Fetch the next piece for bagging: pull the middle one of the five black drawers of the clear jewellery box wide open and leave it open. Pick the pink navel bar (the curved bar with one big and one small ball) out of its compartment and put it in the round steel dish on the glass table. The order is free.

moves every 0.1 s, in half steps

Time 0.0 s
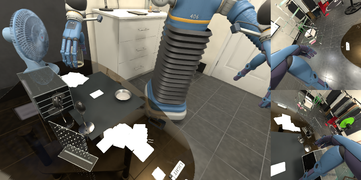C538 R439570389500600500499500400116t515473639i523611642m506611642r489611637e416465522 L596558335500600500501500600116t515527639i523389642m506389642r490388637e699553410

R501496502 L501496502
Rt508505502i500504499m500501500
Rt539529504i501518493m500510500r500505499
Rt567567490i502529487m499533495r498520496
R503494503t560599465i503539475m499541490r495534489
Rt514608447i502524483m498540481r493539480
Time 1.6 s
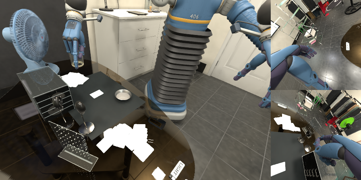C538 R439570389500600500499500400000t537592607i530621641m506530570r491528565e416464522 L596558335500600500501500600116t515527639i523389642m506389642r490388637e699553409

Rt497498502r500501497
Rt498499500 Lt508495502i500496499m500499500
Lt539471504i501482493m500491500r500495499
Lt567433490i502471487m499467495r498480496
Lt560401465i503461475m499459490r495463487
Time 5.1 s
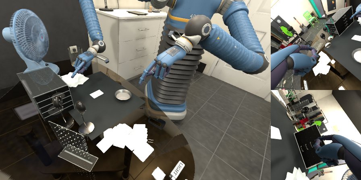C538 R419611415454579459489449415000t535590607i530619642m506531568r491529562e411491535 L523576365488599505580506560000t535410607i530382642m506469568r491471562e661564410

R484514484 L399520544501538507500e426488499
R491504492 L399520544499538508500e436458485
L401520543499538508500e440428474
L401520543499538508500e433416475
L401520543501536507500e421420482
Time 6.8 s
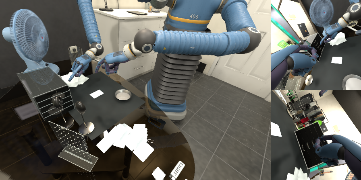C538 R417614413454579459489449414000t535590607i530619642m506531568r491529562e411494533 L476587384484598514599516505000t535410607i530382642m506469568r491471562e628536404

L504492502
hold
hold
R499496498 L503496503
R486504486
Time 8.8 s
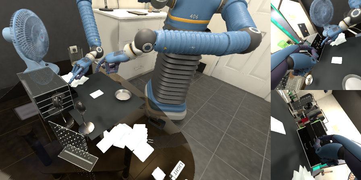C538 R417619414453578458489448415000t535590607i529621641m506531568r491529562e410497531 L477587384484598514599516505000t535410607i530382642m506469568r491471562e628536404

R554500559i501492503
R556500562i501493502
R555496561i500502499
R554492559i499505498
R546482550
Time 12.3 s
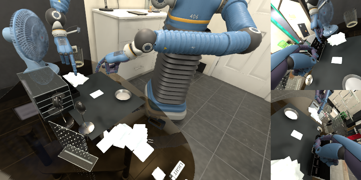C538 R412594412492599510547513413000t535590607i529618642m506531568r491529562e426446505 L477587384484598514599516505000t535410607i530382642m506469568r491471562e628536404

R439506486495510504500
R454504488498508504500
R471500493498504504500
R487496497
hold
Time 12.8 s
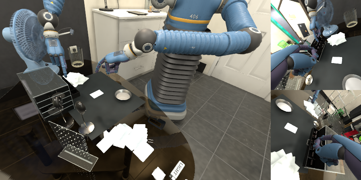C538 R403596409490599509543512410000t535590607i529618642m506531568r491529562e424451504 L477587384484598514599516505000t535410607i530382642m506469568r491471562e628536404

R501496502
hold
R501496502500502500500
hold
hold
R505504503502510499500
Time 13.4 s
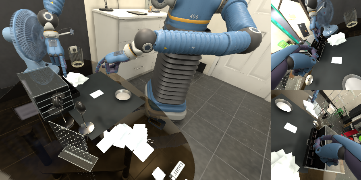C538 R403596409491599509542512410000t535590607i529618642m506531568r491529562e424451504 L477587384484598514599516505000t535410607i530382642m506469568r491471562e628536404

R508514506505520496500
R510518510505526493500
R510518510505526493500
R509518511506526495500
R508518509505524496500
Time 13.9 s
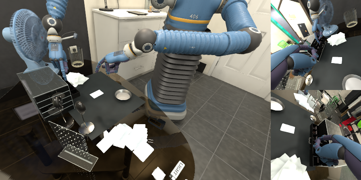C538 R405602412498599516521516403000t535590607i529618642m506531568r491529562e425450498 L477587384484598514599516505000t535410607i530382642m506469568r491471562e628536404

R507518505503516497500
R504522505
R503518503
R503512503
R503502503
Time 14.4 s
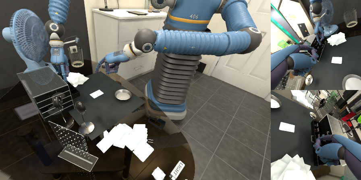C538 R406608412500599517516516403000t535590607i529618642m506531568r491529562e425453496 L477587384484598514599516505000t535410607i530382642m506469568r491471562e628536404

R505498506
R507496505
R508496506
R509496508
R511496514i501500500
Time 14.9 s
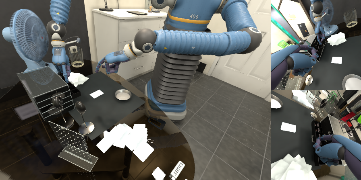C538 R407608414500599516516516403000t535590607i529618642m506531568r491529562e424453497 L477587384484598514599516505000t535410607i530382642m506469568r491471562e628536404

R519494520
R524494527
R528494531
R532496536
R535496536i501499501
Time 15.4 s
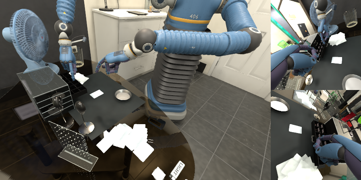C538 R414608421500599516516516403000t535590607i530619642m506531568r491529562e425450501 L477587384484598514599516505000t535410607i530382642m506469568r491471562e628536404

R535496536
R531496534
R527496530
R521496522i500500499
R517496517
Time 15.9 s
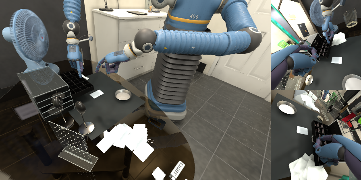C538 R420608428500599516516516403000t535590607i529619641m506531568r491529562e425448506 L477587384484598514599516505000t535410607i530382642m506469568r491471562e628536404

R513496513i500499500
R508494509
R503494503i501497502
R499492498
R496488495i502497501
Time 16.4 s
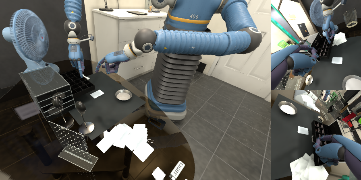C538 R421607429500599516516516403000t535590607i529619642m506531568r491529562e425447507 L477587384484598514599516505000t535410607i530382642m506469568r491471562e628536404

R495482494
R496470495
R500460497500498500500i499501500
R501468494498492501500
R500482487498484501500
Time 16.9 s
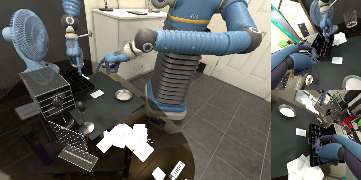C538 R420601427499599516520516403000t535590607i530618642m506531568r491529562e427442507 L477586384484598514599516505000t535410607i530382642m506469568r491471562e628536404

R498488478499474498500
R498486473500466500500
R499484470498462501500
R500482469498462501500
R497480468497462500500e482536494
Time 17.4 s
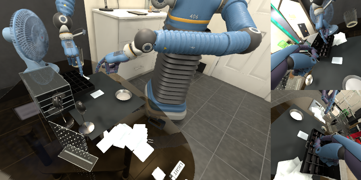C538 R419598419494599514549515414000t535590607i529618642m506531568r491529562e426445504 L477587384484598514599516505000t535410607i530382642m506469568r491471562e628536404

R499482470497462500500
R499484470496462501500
R499484470498464501500
R498484476498470501500
R500488484498478501500
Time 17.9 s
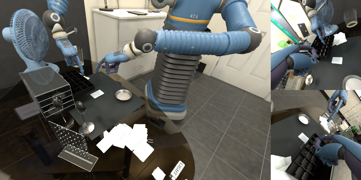C538 R418595411490599509573514433000t535590607i529618642m506531568r491529562e424451503 L477587384484598514599516505000t535410607i530382642m506469568r491471562e628536404

R502492493500488500500
R502494499500496500500
hold
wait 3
R503494500e496518498 L501494502e487506503
Re499518498 Le487508500
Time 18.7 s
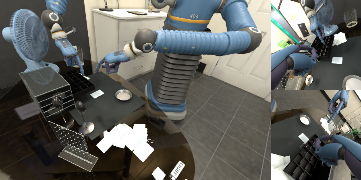C538 R418595410489599509575514435000t535590607i529618642m506531568r491529562e424452502 L477586384484598514599516505000t535410607i530382642m506469568r491471562e628536404

R501494502e500518497 Le489514496
Re502518499 L503492500e491516495
Re504520499 Le489518493
R503492503e504520499 Le491520492
Re507520499 L501492502e490524490
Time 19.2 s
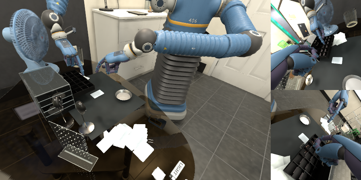C538 R418595410489599509575514435000t535590607i529618642m506531568r491529562e426453503 L477587384484598514599516505000t535410607i530382642m506469568r491471562e629539402

R501492502e510522500 Le490526488
Re512524498 Le490528488
R503492500e512524498 Le490528488
Re510524500 Le490528488
Re512526498 L501492504e490530488
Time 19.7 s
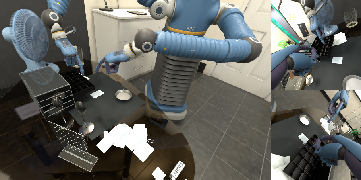C538 R418595410489599509575514435000t535590607i529618642m506531568r491529562e430456505 L477586384484598514599516505000t535410607i530382642m506469568r491471562e629545397

Re513526497 Le490532488
Re513526497 Le489532486
Re513528497 Le489532486
Re513530497 L503496503e489532486
R501496502e513530497 Le487534487
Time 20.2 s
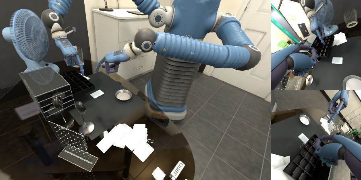C538 R418595410489599509575514435000t535590607i529618642m506531568r491529562e435460507 L477586384484598514599516505000t535410607i530382642m506469568r491471562e629552393

Re512528495 L501496502e487532490
Re509526492 Le486526493
Re506524492 L501496502e488522495
R501498502e502522490 Le489520496
Re498522488
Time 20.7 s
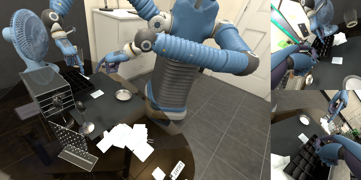C538 R418595410489599509575514435000t535590607i529618642m506531568r491529562e440463508 L477586384484598514599516505000t535410607i530382642m506469568r491471562e629558390

L501498502
hold
hold
hold
hold
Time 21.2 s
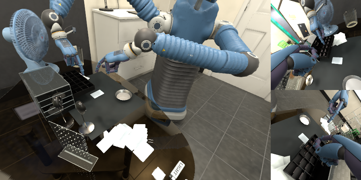C538 R418595410489599509575514435000t535590607i529618642m506531568r491529562e440463508 L477586384484598514599516505000t535410607i530382642m506469568r491471562e629558389

hold
L501498502
R501498502500496500500 L498502507e487502503
R500500500500490500500 L490510513e483496504
R497502497500484500500 L481520521e478484505
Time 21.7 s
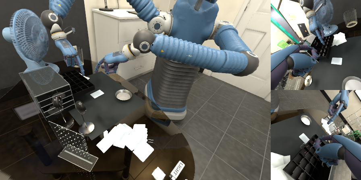C538 R418595410489599509578514439000t535590607i529618642m506531568r491529562e440464508 L475588386484598514599516505000t535410607i530382642m506469568r491471562e628557389

R495504494502478499500 L472528529503500500500e471474509
R494506492500472497500 L464536535503498500500e463478512
R492508491500468497500 L459542539e454500517
R491508489502466499500 L457544543501498502500e451520519
R491506489502466499500 L461538540
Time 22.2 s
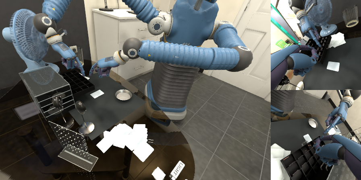C538 R415598407489599506592513462000t535590607i529618642m506531568r491529562e434472504 L464599395483597516599516507000t535410607i530382642m506469568r491471562e620553392

R492506491500466497500 L465530536
R494508492500466497500 L472522529
R492508491502466499500 L479514522
R492508491502468499500 L489508515
R492506491502470499500
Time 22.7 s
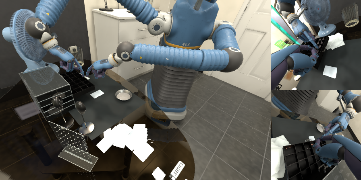C538 R413601404489599504599511492000t535590607i529618642m506531568r491529562e430480499 L458605400483597516598516507000t535410607i530382642m506469568r491471562e613556395

R495504494502474499500
R496500495500482500500
R500500497500488500500
R500498500 L501496502
R500498500500498500500
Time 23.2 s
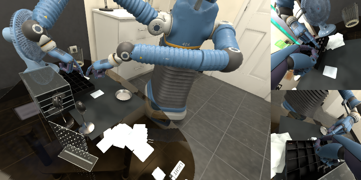C538 R412602403490599503599510504000t535590607i529618642m506531568r491529562e428483495 L458604400483597515598516507000t535410607i530382642m506469568r491471562e613557395

R501496502
hold
hold
hold
R504506499
R504518499
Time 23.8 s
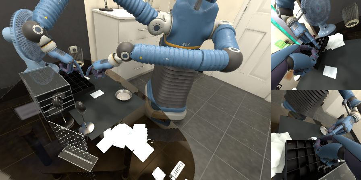C538 R412604402490599503599510504000t535590607i529618642m506531568r491529562e428484495 L458604400483597515598516507000t535410607i530382642m506469568r491471562e613557395

R503524500
R501522502
R503518503
R502514506
R502510506
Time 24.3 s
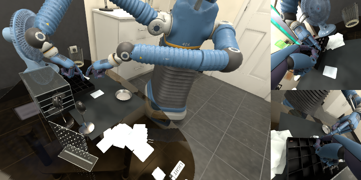C538 R412610403490599503599510504000t535590607i529618642m506531568r491529562e427487494 L458604400483597516598516507000t535410607i530382642m506469568r491471562e613557395

R503506503
R501502502i500501499
hold
R502498499i501501499
hold
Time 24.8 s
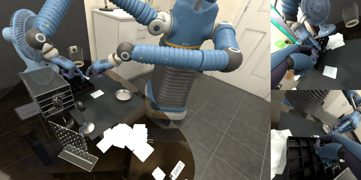C538 R412611402490599503599510504000t535590607i530618642m506531568r491529562e426488493 L458604400483597516598516507000t535410607i530382642m506469568r491471562e613557395

R500496497
R500496497
hold
hold
R501490502i499500501
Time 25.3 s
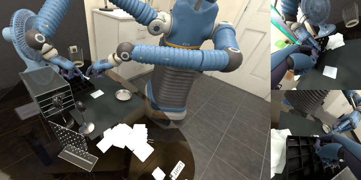C538 R412611402490599503599510504000t535590607i530619641m506531568r491529562e426488493 L458605400483597516598516507000t535410607i530382642m506469568r491471562e613557395

R503486503
R504476502i499499501
R503466497i500499500
R501458492
R500454487
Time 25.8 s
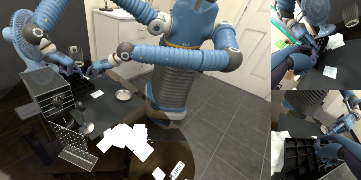C538 R412604401490599503599510504000t535590607i530618642m506531568r491529562e427486494 L458604400483597516598516507000t535410607i530382642m506469568r491471562e613557395

R501456486
R503462485
R501474489
R501484494
R502490499
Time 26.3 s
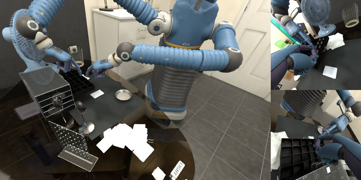C538 R412598398490599503599510504000t535590607i530618642m506531568r491529562e429483492 L458605400483597516598516507000t535410607i530382642m506469568r491471562e613557395

hold
hold
hold
R498508507496500493500 L497498505499500496500
R492520512492500484500 L491500508498500494500
R487534516489500478500 L483506511496500493500
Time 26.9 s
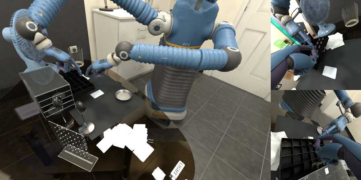C538 R411600398495600501600505504000t535590607i530618642m506531568r491529562e426487495 L457605401485598515599514507000t535410607i530382642m506469568r491471562e611556396

R490536513489500480500 L480512511495498494500
R496532511494500489500 L485520510e464504516
R501528507 L492524506499500498500
R503524503500500500500 L498524504
R501522502 L500524503
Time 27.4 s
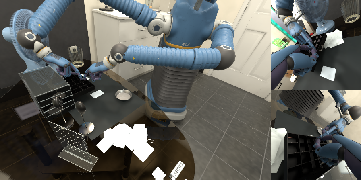C538 R410609400505600496600496504000t535590607i530618642m506531568r491529561e421497498 L453611402488598513599511507000t535410607i529382641m506469568r491471562e606556398

R501520502 L501520502
R501514502 L503516503
R501508502 L504508502i500501501
R503502503 L503506500
R507500502 L498502501
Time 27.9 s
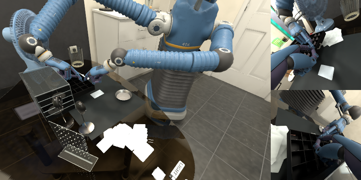C538 R410614400505600497600495504000t535590607i530618642m506531568r491529562e420500497 L453615402488598513599511507000t535410607i530380641m506469568r491471562e606559398

R510498502 L496500501e482524512
L496500501e482522512
Le485516510
Ri500503499
Ri500504499 Li499497499
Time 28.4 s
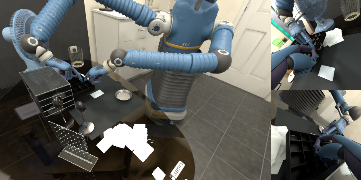C538 R411614400505600497600495504000t535590607i530616643m506531568r491529562e420500497 L453616402487598513599512507000t535410607i530384643m506469568r491471562e606562399

R503496500i500504498
Ri500505498 Li499496499
hold
R504496502i499506498 L501498502i499495498
R504492502 L501496502
